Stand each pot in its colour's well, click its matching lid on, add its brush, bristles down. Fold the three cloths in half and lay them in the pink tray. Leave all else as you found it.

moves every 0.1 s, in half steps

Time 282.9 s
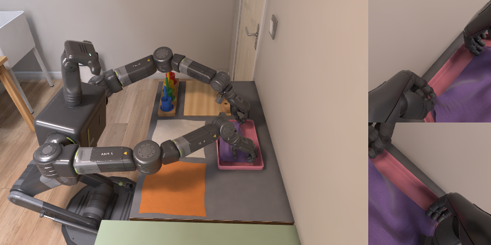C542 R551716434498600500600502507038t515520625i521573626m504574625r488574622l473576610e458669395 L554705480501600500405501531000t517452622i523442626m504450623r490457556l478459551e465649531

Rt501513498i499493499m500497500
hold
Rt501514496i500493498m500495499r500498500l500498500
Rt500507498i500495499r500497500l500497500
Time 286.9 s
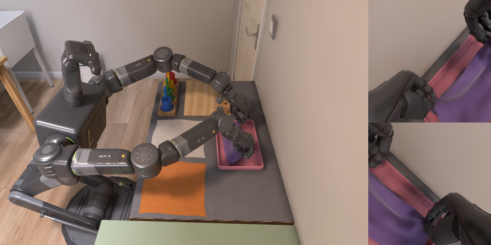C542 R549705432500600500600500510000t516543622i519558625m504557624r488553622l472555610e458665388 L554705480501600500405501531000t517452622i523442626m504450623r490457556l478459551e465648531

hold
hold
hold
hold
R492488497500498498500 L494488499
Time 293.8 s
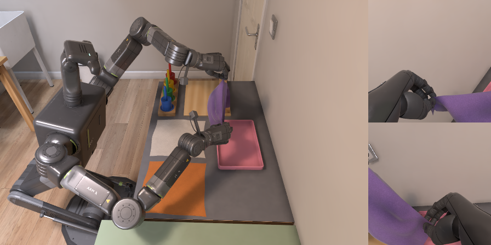C542 R527681447512549586599486494000t517543622i521558625m504557624r488553622l472554610e445688353 L529638472541581542409535522000t517452622i523441626m504451623r490457556l478459551e446611526

hold
hold
hold
hold
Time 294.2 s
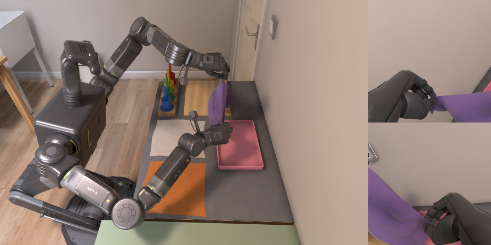C542 R527681447512549586599486494000t517543622i521558625m504557624r488553622l472554610e445688353 L529638472541581542409535521000t517452622i523441626m504451623r490457556l478459551e446611526

hold
hold
hold
hold
hold
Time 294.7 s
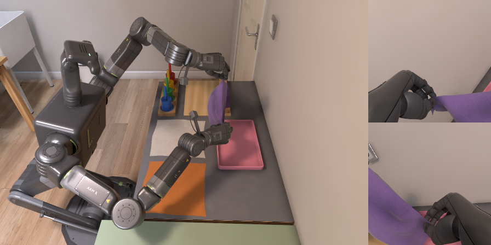C542 R527681447512549586599486494000t517543622i521558625m504557624r488553622l472554610e445688353 L529638472541581542409535521000t517452622i523441626m504451623r490457556l478459551e446611526

hold
hold
hold
hold
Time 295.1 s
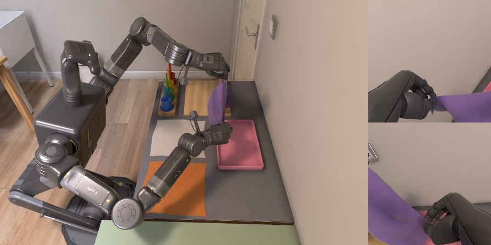C542 R527681447512549586599486494000t517543622i521558625m504557624r488553622l472554610e445688353 L529638472541581542409535522000t517452622i523441626m504451623r490457556l478459551e446611526

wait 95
Rt502522489i499484493m500494497r500501500l500501500
Rt500508496i500493497m500500499r500507500l500506500
Rt499489501i500505499m500509500r500514500l500512500
Rt499481502i501510500m500511501r500510499l501511500
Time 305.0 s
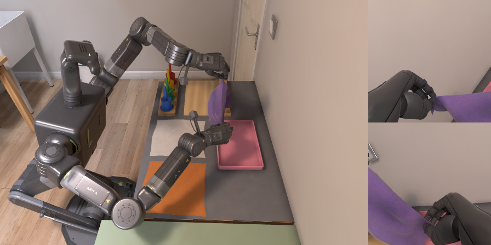C542 R527681447512549586599486494003t516542622i521559625m504560624r488560622l472560610e445688353 L529638472541581542409535522000t517452622i523441626m504451623r490457556l478459551e446611526

Rt499480503i500512501m500510501r500508499l501509500
Rt499488502i500507501m500505501r500506500l500507500
Rt500497500
hold
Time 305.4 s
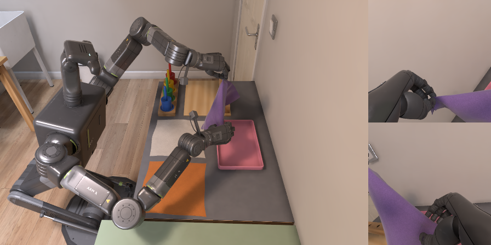C542 R527681447512549586599486494031t515523625i521570625m504570625r488569622l472571610e445688353 L529638472541581542409535522000t517452622i523441626m504451623r490457556l478459551e446611526

R496496497t500498500i500503500m500503500r500504500l500504500
R497492494t500493500i500507500m500507500r500508500l500508500
R496488487t500495500i500504500m500504500r500504500l500505500
R495486481t500492500i500507500m500507500r500507500l500508499
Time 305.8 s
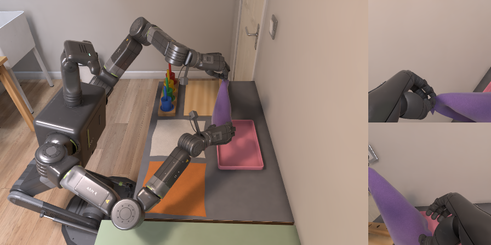C542 R527680446512549586599486494041t515519624i521575626m504575625r488576622l472577610e444688352 L529638472541581542409535521000t517452622i523441626m504451623r490457556l478459551e446611526

R495484477t500497500i500503500m500502500r500502500l500503499
R495484477t500493500i500507500m500507500r500507500l500507500
R495486479t500497500i500502500m500503500r500503500l501502500
R494490483t500493500i500507500m500507500r500507500l501506500
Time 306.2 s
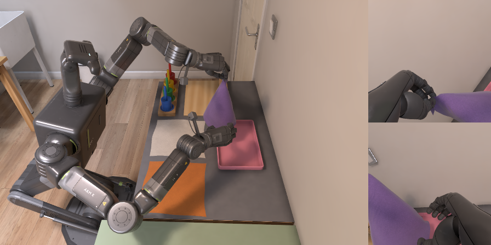C542 R526678441512549586599486494052t515514624i521580626m504580626r488581622l472584609e443686349 L529638472541581542409535522000t517452622i523441626m504451623r490457556l478459551e446611526

R495492489t500490500i500509500m500509500r500509500l500508499
hold
Rt500495500
hold
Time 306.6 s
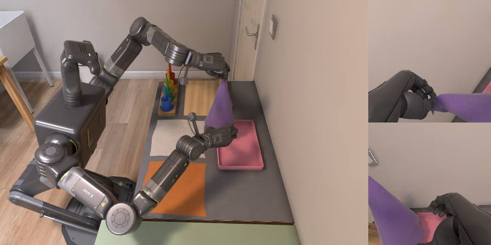C542 R526677439512549586599486494071t515504624i521589626m504590626r487590622l472592608e442686348 L529638472541581542409535522000t517452622i523441626m504451623r490457556l478459551e446611526

hold
hold
hold
hold
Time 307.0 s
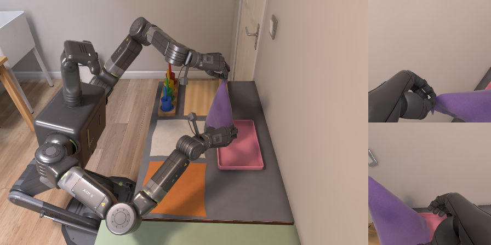C542 R526677439512549586599486494072t515503624i521590626m504590626r487590622l472592608e442686348 L529638472541581542409535522000t517452622i523441626m504451623r490457556l478459551e446611526

hold
hold
hold
hold
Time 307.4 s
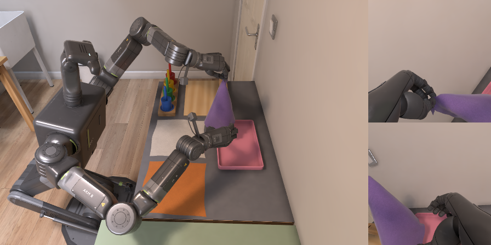C542 R526677439512549586599486494072t515503624i521590626m504590626r487590622l472592608e442686348 L529638472541581542409535522000t517452622i523441626m504451623r490457556l478459551e446611526

hold
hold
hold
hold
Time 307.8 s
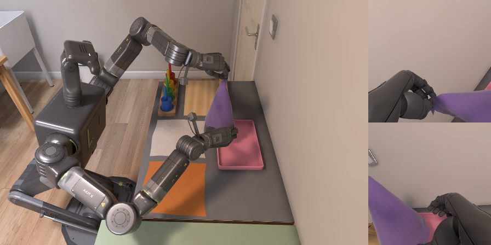C542 R526677439512549586599486494072t515503624i521590626m504590626r487590622l472592608e442686348 L529638472541581542409535522000t517452622i523441626m504451623r490457556l478459551e446611526

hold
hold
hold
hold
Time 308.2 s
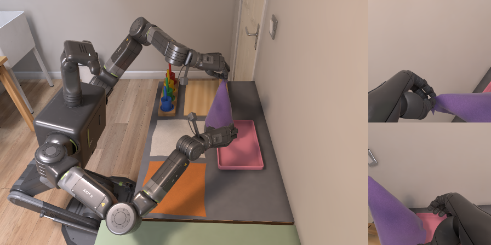C542 R526677439512549586599486494072t515503624i521590626m504590626r487590622l472592608e442686348 L529638472541581542409535522000t517452622i523441626m504451623r490457556l478459551e446611526

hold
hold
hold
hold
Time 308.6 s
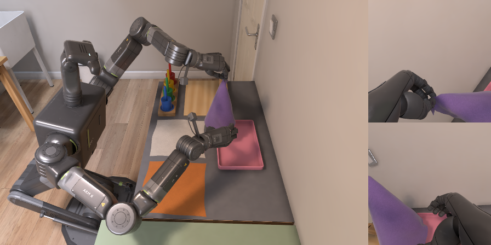C542 R526677439512549586599486494072t515503624i521590626m504590626r487590622l472592608e442686348 L529638472541581542409535522000t517452622i523441626m504451623r490457556l478459551e446611526

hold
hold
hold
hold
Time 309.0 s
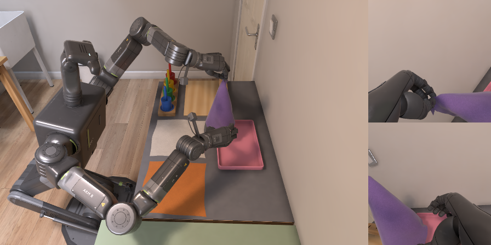C542 R526677439512549586599486494072t515503624i521590626m504590626r487590622l472592608e442686348 L529638472541581542409535522000t517452622i523441626m504451623r490457556l478459551e446611526

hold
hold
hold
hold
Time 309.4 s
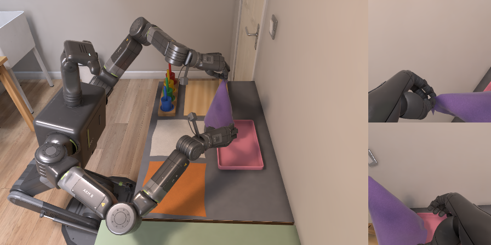C542 R526677439512549586599486494072t515503624i521590626m504590626r487590622l472592608e442686348 L529638472541581542409535522000t517452622i523441626m504451623r490457556l478459551e446611526

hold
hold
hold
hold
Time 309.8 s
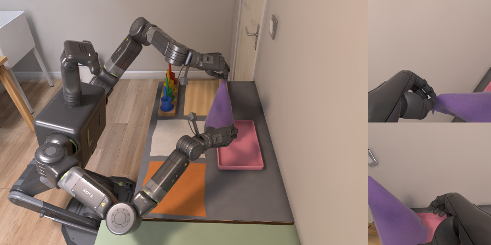C542 R526677439512549586599486494072t515503624i521590626m504590626r487590622l472592608e442686348 L529638472541581542409535522000t517452622i523441626m504451623r490457556l478459551e446611526

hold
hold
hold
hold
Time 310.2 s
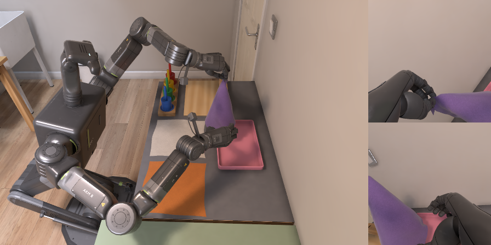C542 R526677439512549586599486494072t515503624i521590626m504590626r487590622l472592608e442686348 L529638472541581542409535522000t517452622i523441626m504451623r490457556l478459551e446611526

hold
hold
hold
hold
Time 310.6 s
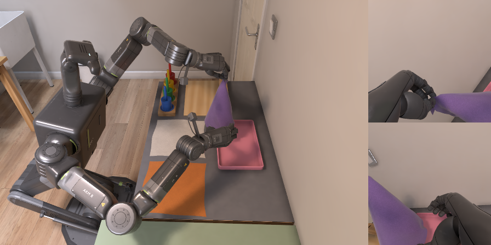C542 R526677439512549586599486494072t515503624i521590626m504590626r487590622l472592608e442686348 L529638472541581542409535522000t517452622i523441626m504451623r490457556l478459551e446611526

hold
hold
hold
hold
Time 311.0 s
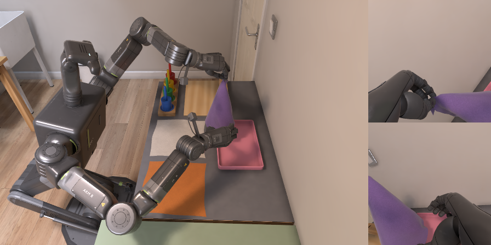C542 R526677439512549586599486494072t515503624i521590626m504590626r487590622l472592608e442686348 L529638472541581542409535522000t517452622i523441626m504451623r490457556l478459551e446611526

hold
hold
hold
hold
